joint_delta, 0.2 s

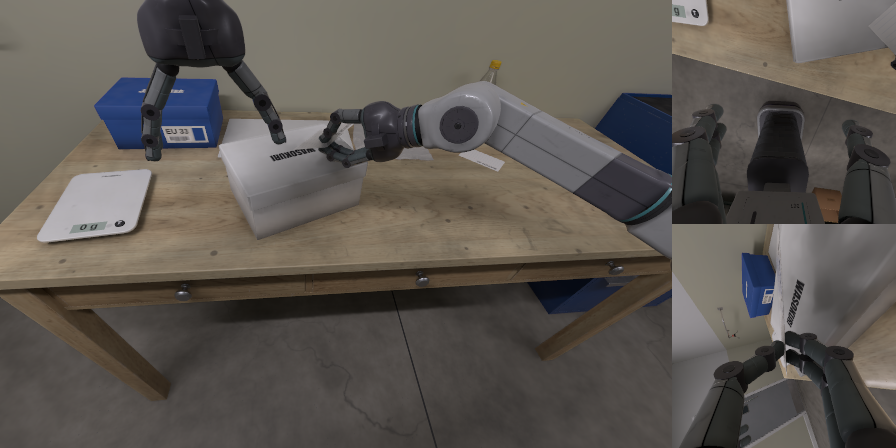R joints 89 70 -66 109 -87 39 -5, 659 -188 201, 67 58 -46, -35 -30 -89, 0, tips 0 -6 145, 12 7 146, -12 7 146. L joints 154 10 -113 84 140 -87 153, 565 -9 277, 0 0 -100, 0 -100 0, 126, tips 0 75 145, 12 -74 147, -12 -74 147. Torso joints 164. Camera 210 -31 468, 65 -27 -71, -32 -95 8

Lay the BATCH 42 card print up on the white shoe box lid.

R502426490450468505504500t500508496i500494498m500493497 L500500501500500500501500
